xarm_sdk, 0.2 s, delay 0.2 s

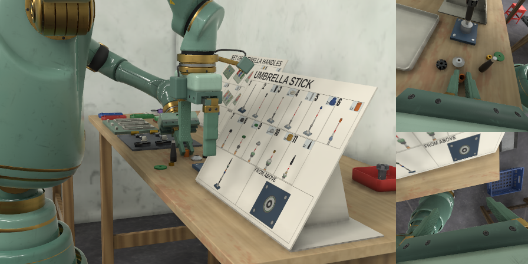R 291 -407 161, 0 0 -100, 0 -100 0, 110. L 459 102 19, 1 -73 -68, -100 0 -1, 15. Base. Camera -28 -1226 353, 36 91 -19, 93 -36 1
right.set_servo_cartesian([290.8, -406.5, 161.5, 180.0, 0.1, -0.1])
right.set_gripper_position(850)
left.set_servo_cartesian([459.4, 102.3, 19.4, -179.6, -47.0, -90.1])
left.set_gripper_position(114)
base.move(0.0, 0.0, 0.0)

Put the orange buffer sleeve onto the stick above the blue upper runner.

right.set_servo_cartesian([290.8, -406.6, 161.4, 180.0, 0.0, -0.1])
left.set_servo_cartesian([459.7, 101.0, 33.4, -179.6, -47.0, -90.1])
left.set_gripper_position(68)
